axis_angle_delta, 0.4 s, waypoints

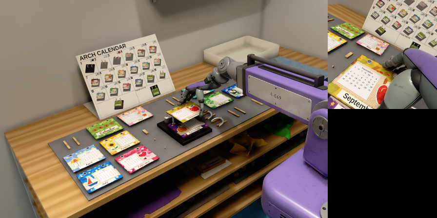R 647 -29 105, 0 37 -93, 100 9 4, 93, tips 15 -12 121, 21 100 120, 4 107 122, -13 105 118, -28 98 100. Base. Camera -208 730 785, 69 -51 -51, -62 -78 -6

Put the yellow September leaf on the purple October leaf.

position: -1.0 0.5 -0.5; rotation: 0.28 0.82 0.49 0.3; gripper: 8.5; thumb: -0.2 0.6 0.1; index: 0.0 0.0 0.0; middle: 0.1 -0.6 0.1; ring: 0.0 -0.7 0.2; little: 0.0 0.0 0.0
base: 0.0 0.0 0.0
